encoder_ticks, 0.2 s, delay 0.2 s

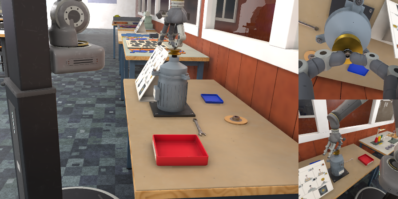R joints 7 20 9 108 -21 62 -89, 563 6 318, 0 0 -100, 23 97 0, 6, tips 0 -16 158, 30 113 167, 0 13 160, -30 114 166. Torso joints 763. Base. Camera -317 -1035 488, 55 77 -31, 82 -57 4
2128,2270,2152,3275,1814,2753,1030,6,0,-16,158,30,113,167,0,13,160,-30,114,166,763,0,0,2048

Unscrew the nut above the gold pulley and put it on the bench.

2191,2273,2223,3275,1788,2757,654,0,0,-10,155,30,110,169,0,4,155,-30,110,169,763,0,0,2048
